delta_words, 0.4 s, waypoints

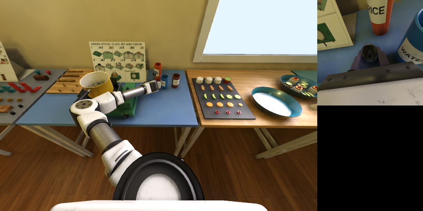R -47 543 679, -5 57 82, 100 -1 7, 38. Base. Head 0 50. Camera 565, 0 77 64, 100 0 0

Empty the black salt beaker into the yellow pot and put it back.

R left 8 up 32 near 6 tipaway 0 close 6 B500500500
